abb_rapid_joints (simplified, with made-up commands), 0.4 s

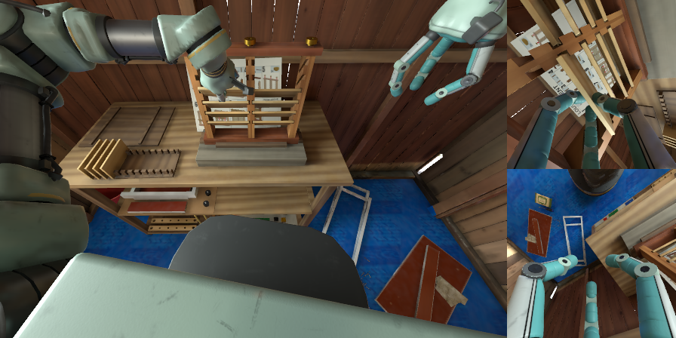R joints 131 40 -107 86 -106 129 143, 486 -260 385, 0 -1 -100, 82 58 -1, 49, tips 0 -33 147, 28 16 147, -28 16 147. L joints 112 37 -99 114 -149 103 -124, 596 189 295, 68 15 -72, -71 -12 -70, 12, tips 0 10 148, 13 -9 147, -13 -9 147. Torso joints 294. Base. Camera 100 12 561, 60 10 -80, 16 -99 0
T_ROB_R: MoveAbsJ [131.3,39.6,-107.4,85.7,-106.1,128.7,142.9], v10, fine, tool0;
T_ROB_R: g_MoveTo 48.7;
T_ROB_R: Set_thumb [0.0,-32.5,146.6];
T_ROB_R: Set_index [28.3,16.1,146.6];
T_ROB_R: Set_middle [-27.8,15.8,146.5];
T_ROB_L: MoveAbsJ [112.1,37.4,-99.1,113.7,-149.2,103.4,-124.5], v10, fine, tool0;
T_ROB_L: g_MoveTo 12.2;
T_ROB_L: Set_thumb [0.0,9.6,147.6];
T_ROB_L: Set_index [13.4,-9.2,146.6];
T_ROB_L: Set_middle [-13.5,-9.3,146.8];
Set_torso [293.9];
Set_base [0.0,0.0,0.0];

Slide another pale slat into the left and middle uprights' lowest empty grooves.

T_ROB_R: MoveAbsJ [131.3,39.6,-107.3,85.7,-106.1,128.7,143.0], v10, fine, tool0;
T_ROB_R: g_MoveTo 48.6;
T_ROB_R: Set_thumb [0.0,-33.1,146.7];
T_ROB_R: Set_index [28.6,15.4,146.5];
T_ROB_R: Set_middle [-28.3,15.3,146.5];
T_ROB_L: MoveAbsJ [110.5,37.2,-99.5,112.2,-150.1,101.6,-124.3], v40, fine, tool0;
T_ROB_L: g_MoveTo 0.0;
T_ROB_L: Set_thumb [0.0,-2.7,141.2];
T_ROB_L: Set_index [10.6,-0.5,143.9];
T_ROB_L: Set_middle [-10.6,-0.6,144.0];
Set_base [-0.2,0.0,0.0];
